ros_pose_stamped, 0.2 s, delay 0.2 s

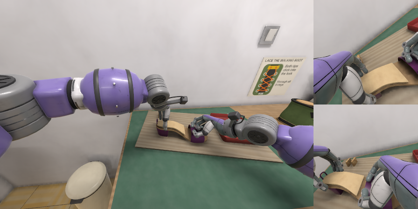R 565 -187 55, 16 75 -64, 98 -21 1, 11, tips 18 29 106, 17 65 108, 7 44 74, -10 40 66. L 605 -80 73, -2 -9 -100, -98 20 0, 57, tips 15 -11 124, 21 -83 125, 4 -82 125, -13 -83 122. Base. Camera 220 -7 368, 89 -7 -46, -8 -100 0
right_pose: {position: {x: 0.5655, y: -0.1870, z: 0.0546}, orientation: {x: -0.702, y: -0.573, z: -0.332, w: 0.263}}
right_gripper: {position: 0.0105}
right_thumb: {thumb_x: 0.0176, thumb_y: 0.0288, thumb_z: 0.1063}
right_index: {index_x: 0.0175, index_y: 0.0648, index_z: 0.1080}
right_middle: {middle_x: 0.0066, middle_y: 0.0438, middle_z: 0.0740}
right_ring: {ring_x: -0.0098, ring_y: 0.0404, ring_z: 0.0658}
left_pose: {position: {x: 0.6048, y: -0.0796, z: 0.0726}, orientation: {x: 0.630, y: -0.775, z: 0.027, w: 0.035}}
left_gripper: {position: 0.0571}
left_thumb: {thumb_x: 0.0148, thumb_y: -0.0105, thumb_z: 0.1244}
left_index: {index_x: 0.0215, index_y: -0.0829, index_z: 0.1253}
left_middle: {middle_x: 0.0037, middle_y: -0.0823, middle_z: 0.1252}
left_ring: {ring_x: -0.0132, ring_y: -0.0834, ring_z: 0.1217}
base: {forward: 0.0000, left: 0.0000, turn_left: 0.000}

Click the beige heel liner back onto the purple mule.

right_pose: {position: {x: 0.5652, y: -0.1859, z: 0.0587}, orientation: {x: -0.704, y: -0.572, z: -0.327, w: 0.266}}
right_gripper: {position: 0.0337}
right_thumb: {thumb_x: 0.0154, thumb_y: 0.0157, thumb_z: 0.1096}
right_index: {index_x: 0.0124, index_y: 0.0893, index_z: 0.1110}
right_middle: {middle_x: 0.0065, middle_y: 0.0438, middle_z: 0.0742}
right_ring: {ring_x: -0.0098, ring_y: 0.0401, ring_z: 0.0656}
left_pose: {position: {x: 0.6055, y: -0.0797, z: 0.0853}, orientation: {x: 0.630, y: -0.775, z: 0.026, w: 0.036}}
left_gripper: {position: 0.0808}
left_thumb: {thumb_x: 0.0148, thumb_y: 0.0021, thumb_z: 0.1245}
left_index: {index_x: 0.0215, index_y: -0.0961, index_z: 0.1253}
left_middle: {middle_x: 0.0037, middle_y: -0.0955, middle_z: 0.1252}
left_ring: {ring_x: -0.0124, ring_y: -0.0965, ring_z: 0.1218}
base: {forward: -0.0001, left: 0.0000, turn_left: 0.000}
